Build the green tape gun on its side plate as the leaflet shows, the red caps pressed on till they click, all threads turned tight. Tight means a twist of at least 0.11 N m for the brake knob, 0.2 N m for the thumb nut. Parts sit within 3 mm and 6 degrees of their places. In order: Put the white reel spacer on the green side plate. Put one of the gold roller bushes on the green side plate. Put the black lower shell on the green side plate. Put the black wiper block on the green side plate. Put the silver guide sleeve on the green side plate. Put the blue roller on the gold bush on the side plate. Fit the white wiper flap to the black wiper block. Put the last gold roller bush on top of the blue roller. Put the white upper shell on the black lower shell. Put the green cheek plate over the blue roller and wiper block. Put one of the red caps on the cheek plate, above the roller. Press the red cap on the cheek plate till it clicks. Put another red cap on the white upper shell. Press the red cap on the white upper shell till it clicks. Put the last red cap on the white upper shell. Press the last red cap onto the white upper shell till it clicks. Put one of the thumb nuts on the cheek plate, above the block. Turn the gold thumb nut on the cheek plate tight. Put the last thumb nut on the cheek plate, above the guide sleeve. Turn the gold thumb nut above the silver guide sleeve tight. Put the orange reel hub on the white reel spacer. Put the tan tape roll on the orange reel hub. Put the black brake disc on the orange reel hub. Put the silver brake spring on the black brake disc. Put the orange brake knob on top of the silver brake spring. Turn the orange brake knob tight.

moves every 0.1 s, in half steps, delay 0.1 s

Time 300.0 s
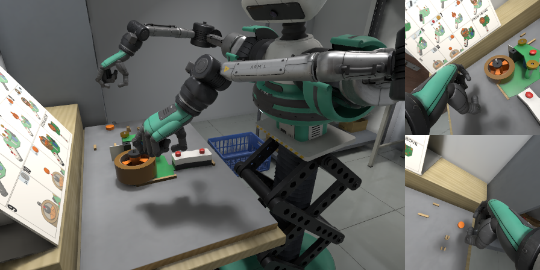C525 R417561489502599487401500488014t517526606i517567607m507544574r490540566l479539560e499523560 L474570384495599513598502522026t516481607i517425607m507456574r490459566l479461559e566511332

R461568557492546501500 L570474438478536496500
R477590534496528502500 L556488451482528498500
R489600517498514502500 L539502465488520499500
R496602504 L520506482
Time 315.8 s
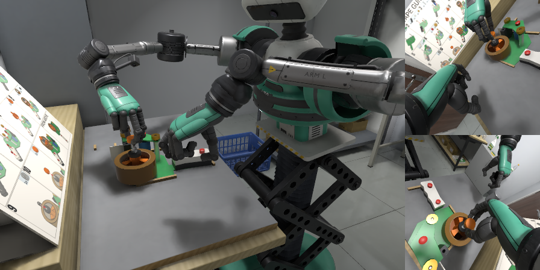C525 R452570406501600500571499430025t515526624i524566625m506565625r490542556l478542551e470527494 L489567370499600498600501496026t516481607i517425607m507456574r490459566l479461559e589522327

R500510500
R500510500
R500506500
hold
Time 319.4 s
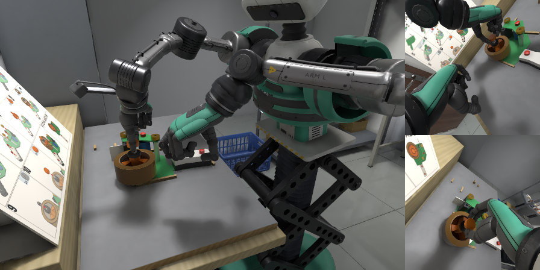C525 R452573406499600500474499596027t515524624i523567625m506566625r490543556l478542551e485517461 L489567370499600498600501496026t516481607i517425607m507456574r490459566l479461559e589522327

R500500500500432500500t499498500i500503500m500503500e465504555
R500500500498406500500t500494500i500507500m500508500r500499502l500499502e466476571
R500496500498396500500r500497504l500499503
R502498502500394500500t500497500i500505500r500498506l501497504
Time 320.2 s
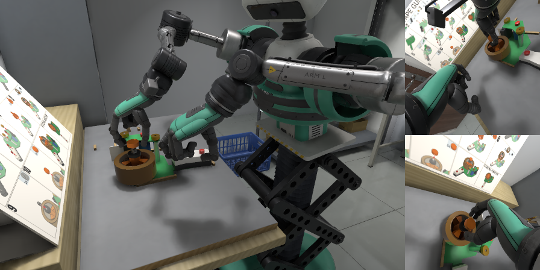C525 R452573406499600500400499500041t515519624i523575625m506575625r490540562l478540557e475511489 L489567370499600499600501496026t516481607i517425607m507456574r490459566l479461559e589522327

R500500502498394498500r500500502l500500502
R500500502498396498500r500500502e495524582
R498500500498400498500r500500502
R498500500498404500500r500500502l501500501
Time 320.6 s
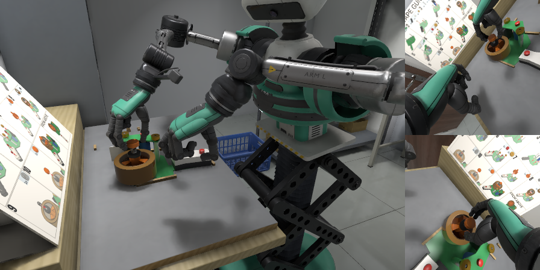C525 R452573407500600500429500430041t515519624i523575625m506575625r490540565l478539559e472515508 L489567370499600498600501496026t516481607i517425607m507456574r490459566l479461559e589522327

R498502502498410498500
R496500502498412498500
R496500500500410498500e489564483
R498500500500404498500
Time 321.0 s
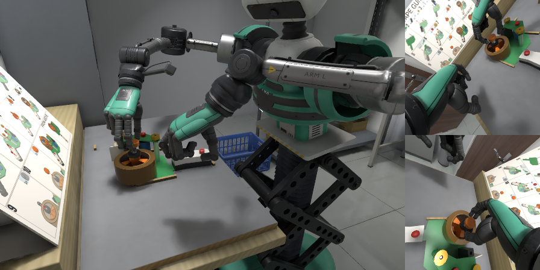C525 R452572407500600500497500400041t515519624i523575625m506575625r490540566l479539560e471527512 L489567370499600498600501496026t516481607i517425607m507456574r490459566l479461559e589522327

R498502498500398498500
R498498498500396498500
R500500498500394498500
R502500498500394498500e514494379
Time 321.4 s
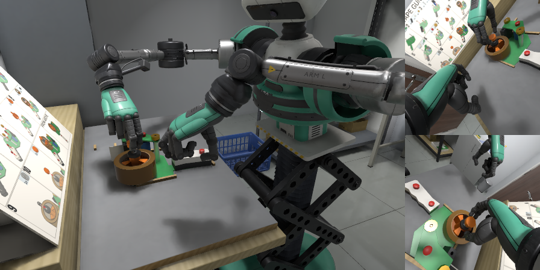C525 R451572407500600501559500419041t515519624i523575625m506575625r490540566l479539560e470534501 L489567370499600498600501496026t516481607i517425607m507456574r490459566l479461559e589522327

R502500498500420498500
R502496498500462500500
hold
R502498502502500500500
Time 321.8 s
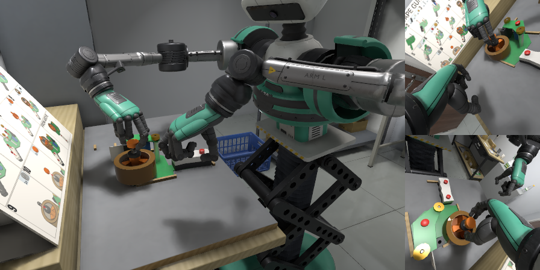C525 R451572406501600500589499455041t515519624i523575625m506575625r490540566l479539560e472533483 L489567370499600498600501496026t516481607i517425607m507456574r490459566l479461559e588523327

R500500502
hold
hold
hold
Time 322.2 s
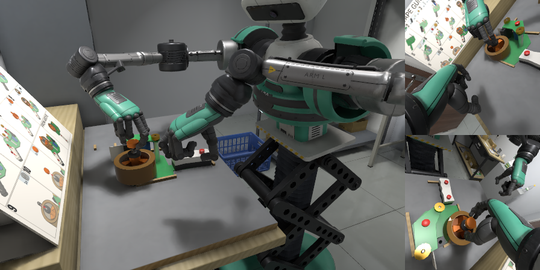C525 R451572406501600500589499454041t515519624i523575625m506575625r490540566l479539560e472533482 L489567370499600498600501496026t516481607i517425607m507456574r490459566l479461559e589523327

R500498500500504500500t500503500i500497500m500497500
R500498500500510500500t500509500i500492500m500491500
R502498500500514502500t500512500i500489500m500488500
R502500500500516502500t500502500i500499500m500499500
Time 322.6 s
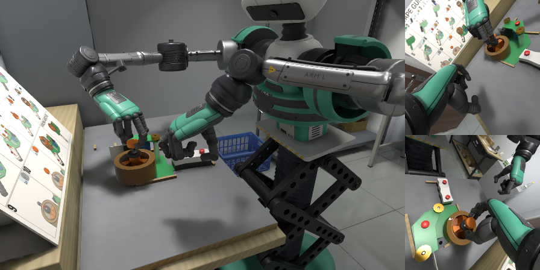C525 R452572406500600500586500449028t515526624i524569625m506569626r490540566l479539560e472533485 L489567370499600498600501496026t516481607i517425607m507456574r490459566l479461559e589523327

R500500502500520500500t501503499i500500499m500500499r500500499l500500499
R500500502498530500500t502510496i499497498m500497497r500500497l500500497e491498539
R500500502498562500500t502515495i499494498m500494497
R500498502500594500500t501507498i499497500m500497499r500500497l501500497e491490602
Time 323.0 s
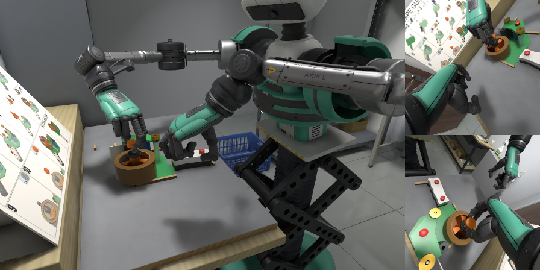C525 R451572406500600500575500434026t515528623i524569625m506569624r490540564l479539558e471533490 L489567370499600498600501496026t516481607i517425607m507456574r490459566l479461559e589523327

R502496502500606500500t500509498i499493499m500494499r500500497l501501498
R504496500498606500500t500511498i499492499m499493499l501501498e505464583
R504498500496600500500t501513497i499490498m499492498r500500497l500500498
R502498500498594500500t502514496i499492498l500500498
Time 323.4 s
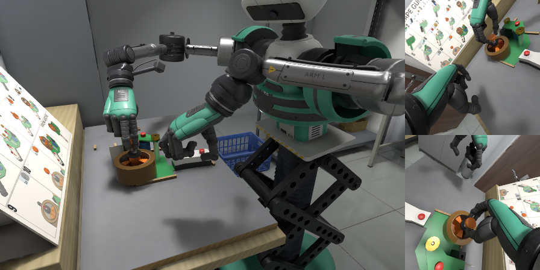C525 R452572406501600500508500400025t515528624i523568625m506568625r490540561l479540555e470529509 L489567370499600498600501496026t516481607i517425607m507456574r490459566l479461559e589522327

R502496498500590500500t502516495i499491498m500492497r500501497l500500498e511442513
R504496498500590500500r500501497l500501498
R504496498498592500500l500501498e502476476
R502498498500598500500
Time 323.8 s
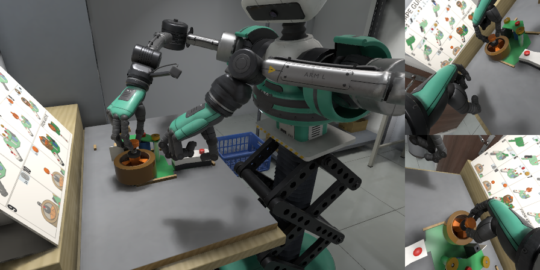C525 R452573406501600500444500417024t514529623i524568625m506568625r490541558l479541553e472518513 L489567370499600498600501496026t516481607i517425607m507456574r490459566l479461559e589522327

R502496496500606500500m500491497r500501499l500501499
R502496496500612500500e506474408
R500496496500614500500
R500496496502614500500t503516496r499501499l500500499e518490389
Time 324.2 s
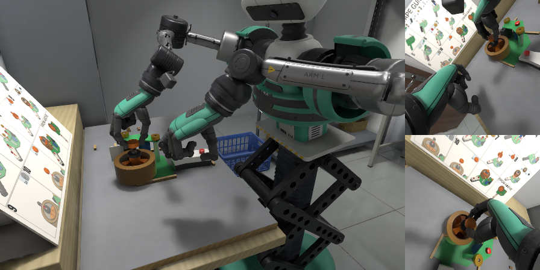C525 R452573406500600498400500491024t514528623i524567625m506567625r490542557l478542551e473514495 L489567370499600498600501496026t516481607i517425607m507456574r490459566l479461559e588523327

R500498496502614498500e526492388
R500498498502614498500 Le502496500
R498498498504614498500
R498498498502614498500
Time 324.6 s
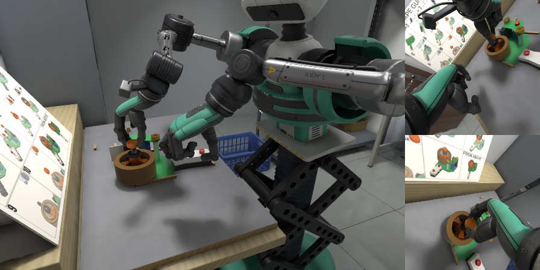C525 R452573406499600498419500559024t514528624i524567625m506567625r489542556l478542551e477514479 L489567370499600498600501496026t516481607i517425607m507456574r490459566l479461559e588523327

R500500500502608498500e544518411
R500498500502572498500
R500496498502530500500t505518495m500493498r500501500
hold
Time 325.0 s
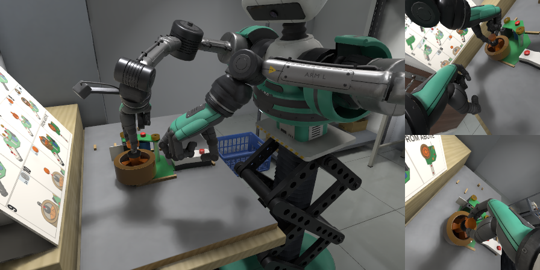C525 R452573405498600500470500595024t513528624i524567625m506567625r489543556l478542551e484518462 L489567370499600498600501496026t516481607i517425607m507456574r490459566l479461559e589522327

hold
R500498500500494498500t504514496i499494498m500493497
R500498502500488498500t501505499i500498499m500497499
R500498502500482498500t499500500i500501500m500501500
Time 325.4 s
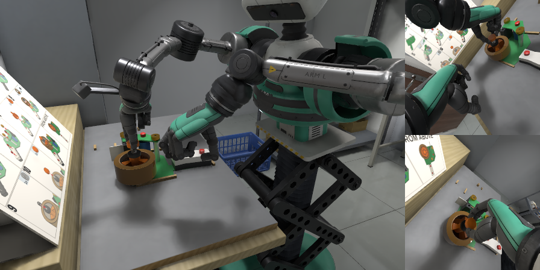C525 R452573405498600500466499594024t514528624i524567625m506567625r490543556l478542551e484518462 L489567370499600498600501496026t516481607i517425607m507456574r490459566l479461559e589522327

R500498502500470498500t499499500i500501500m500502500e482506521
R502498500500438498500t500499500i500502500m500502500
R502500500500406498500t500498500i500502500m500502500e470472572
R504498502500388498500t500495500i500505500m500505500r500499501l500500501
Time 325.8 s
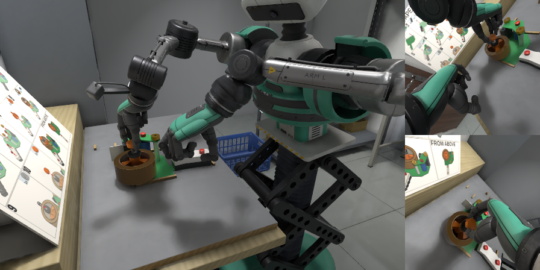C525 R451573405498600499430499571029t513525624i524569625m506570625r490543556l478542551e479515472 L489567370499600499600501496026t516481607i517425607m507456574r490459566l479461559e589522327

R506498504502386498500t501492500i500505500m500506500r500498503l501499504
R504498504500386500500t501494500i500504500m500504500r501496505l501497504
R502500502500386500500i500502500r500498506l500499504
R502500502500388498500l500500502e485506605
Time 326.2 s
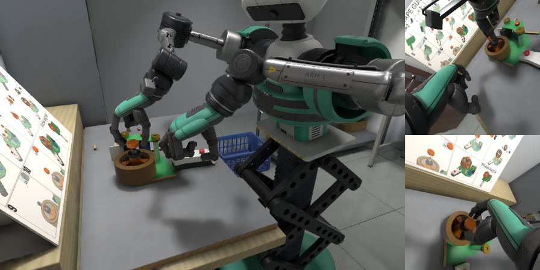C525 R452572406499600500400499505041t514519624i524574625m506575625r490540560l478540554e474512488 L489567370499600499600501496026t516481607i517425607m507456574r490459566l479461559e589522327

R502500504500388498500t501500500l500500502
R500500504500390498500i500501500r500500502
R500504504498396498500r500500502l500500502
R496500502498402498500r500500502l501500502e496536544
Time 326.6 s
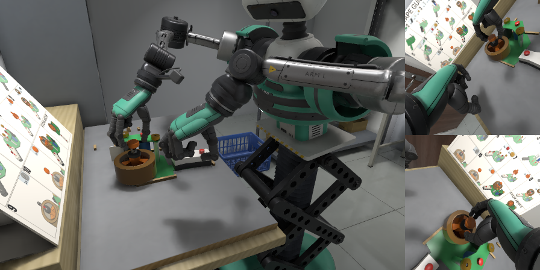C525 R453573407500600501429501430042t515518624i524575625m506575625r490540564l478539557e472516508 L489567370499600498600501496026t516481607i517425607m507456574r490459566l479461559e589522327

R496500502498406498500r500500502
R496500500498408498500l501500501
R496500500498408498500l500500501
R498500500500406498500
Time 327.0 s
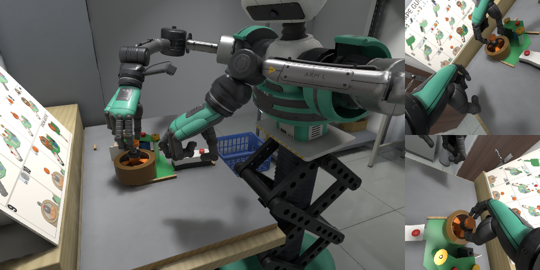C525 R452572407500600501490501400042t515518624i524575625m506575625r490540566l479540558e471524514 L489567370499600498600501496026t516481607i517425607m507456574r490459566l479461559e589522327

R498500498500398498500
R498500498500390498500
R498502498500386498500
R500500496502390498500
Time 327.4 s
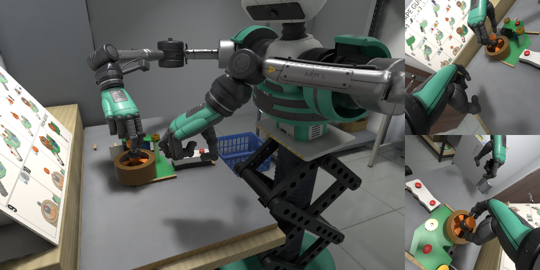C525 R451572407499600500562501422042t515518624i524575625m506575625r490540566l478540559e470533501 L489567370499600498600501496026t516481607i517425607m507456574r490459566l479461559e589522327

R502500498502428498500
R504498498502472498500
hold
R500498502
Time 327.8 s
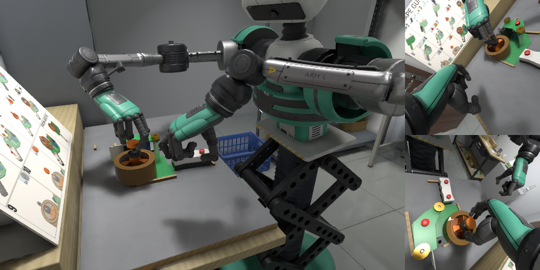C525 R452572406500600501589500455042t515518624i524575625m506575625r490540566l478540559e472534482 L489567370499600498600501496026t516481607i517425607m507456574r490459566l479461559e589522327

Rt500502500i500499500m500498500
R500498500500504500500t500508500i500493500m500492500
R502498500500508500500t500512500i500489500m500488500
R502498502500512500500t500511500i500489500m500493500e496496522
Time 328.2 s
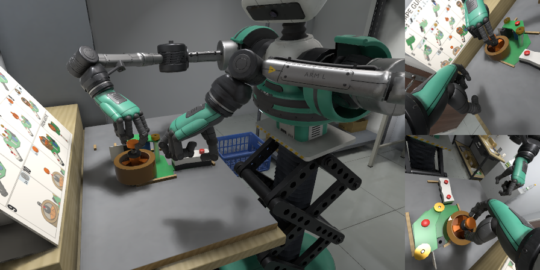C525 R451572406500600501588500452030t515525624i524570625m506569626r490540566l478540559e472534483 L489567370499600498600501496026t516481607i517425607m507456574r490459566l479461559e589522327

R502498502500516500500t500504500i500501500m500500499
R500498504500522500500t501502499i499499499m500497498
R500500502500528500500t502509497i499496498m500492497r500501498l501500499
R500500502500558500500t502516495i499491498m500488496r500500497l501500497
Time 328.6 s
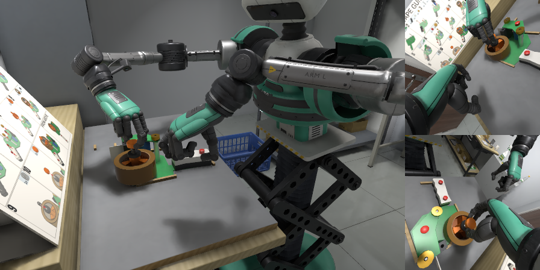C525 R452572406500600501580500439026t515527624i524569625m506569626r490540566l478540559e471534489 L489567370499600498600501496026t516481607i517425607m507456574r490459566l479461559e589522327

R500498502500592500500t502517495i499491498m500488496e491494606
R502496504498608500500i499491498r500500497
R502496504498608502500r500500497l500500498e504466593
R502496502498602502500l500501498
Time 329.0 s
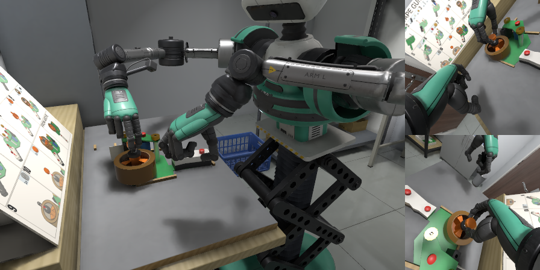C525 R452572407501600501529501404024t515529624i524567625m506568625r490540562l479540556e469533505 L489567370499600499600501496026t516481607i517425607m507456574r490459566l479461559e589522327

R504496500498596500500r500500497l500501498
R504496500498592500500e509450517
R504496500498590500500r500501497l500501498
R502496500498592502500e502476480
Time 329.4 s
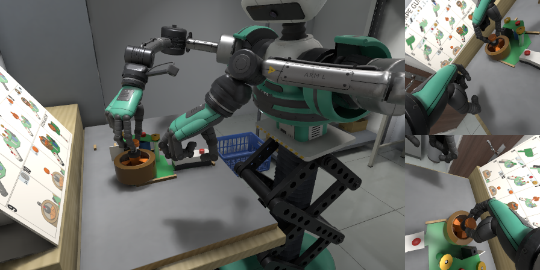C525 R452573407501600500460501408024t515529624i524567625m506568625r490540559l479541554e471523514 L489567370499600498600501496026t516481607i517425607m507456574r490459566l479461559e589522327

R502496498500598502500
R502496498500608500500r500501498l500501498
R502496498502612500500e504476410
R502496496502614502500e511474399
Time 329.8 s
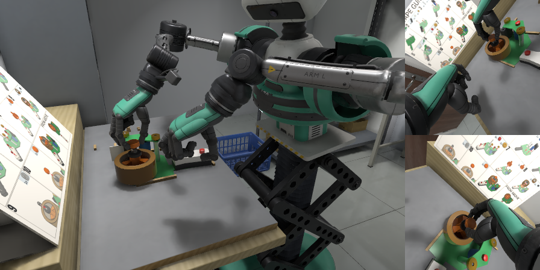C525 R453573406502600498409501460024t515529624i524567625m506567625r490541557l478542552e471519506 L489567370499600498600501496026t516481607i517425607m507456574r490459566l479461559e589522327

R500496498502614502500r500502499e519476389
R500496498502614502500
R500496500504614500500e529504394
R500496500502614500500e535508397
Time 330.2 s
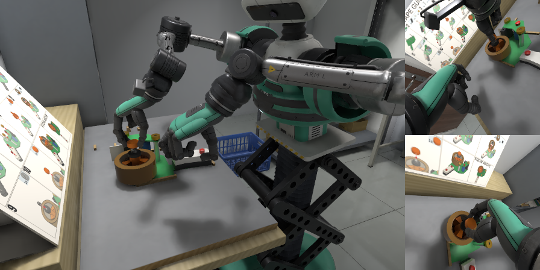C525 R452573406500600499413501550024t515528624i524566625m506567625r490543556l478542551e476516479 L489567370499600498600501496026t516481607i517425607m507456574r490459566l479461559e589522327

R498496500502614500500
R500498500502610500500e548506412
R502498500502576500500e542492435
R502494500502532502500
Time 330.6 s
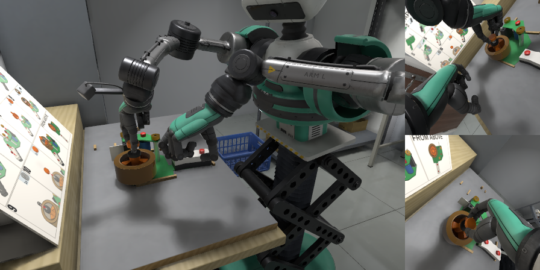C525 R452573406499600500466500594023t516528624i524566625m506567625r490543556l478542551e482518465 L489567370499600498600501496026t516481607i517425607m507456574r490459566l479461559e589522327

hold
R500496502
hold
hold
hold
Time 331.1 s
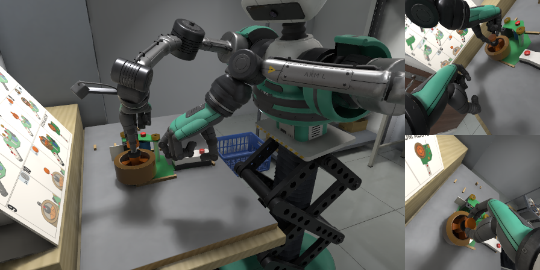C525 R452573406499600500472499596023t516528624i524566625m506567625r490543556l478542551e485517461 L489567370499600498600501496026t516481607i517425607m507456574r490459566l479461559e589522327

R502496500500494500500t500508498i499496499m500495499
R502496502500488500500t500499500i500499500m500499500
R502496502500480500500i500501500m500501500e487504517
R502498502500470500500t500499500i500502500m500502500e480510528
